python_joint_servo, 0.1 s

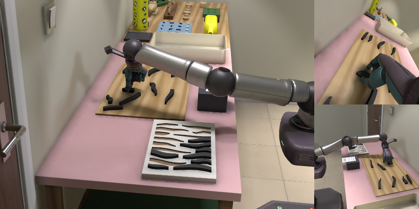R joints -16 78 -89 37 48 81 79, 750 -152 27, 17 -2 -98, -12 -99 0, 9, tips 15 29 124, 15 62 126, 6 44 65, -10 41 57, -21 40 52. Torso joints 468. Base. Camera 428 1575 774, 11 -90 -42, -99 -13 2
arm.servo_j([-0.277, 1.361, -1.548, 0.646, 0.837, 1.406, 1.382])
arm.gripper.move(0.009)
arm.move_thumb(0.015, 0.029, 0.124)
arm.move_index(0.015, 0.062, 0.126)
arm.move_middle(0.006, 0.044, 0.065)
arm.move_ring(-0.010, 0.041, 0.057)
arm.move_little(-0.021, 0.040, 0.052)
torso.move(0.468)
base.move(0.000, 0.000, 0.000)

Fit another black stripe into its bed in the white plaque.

arm.servo_j([-0.272, 1.351, -1.550, 0.632, 0.833, 1.420, 1.380])
arm.gripper.move(0.000)
arm.move_thumb(0.016, 0.038, 0.122)
arm.move_index(0.017, 0.053, 0.123)
arm.move_middle(0.006, 0.045, 0.063)
arm.move_ring(-0.011, 0.043, 0.056)
arm.move_little(-0.021, 0.041, 0.051)
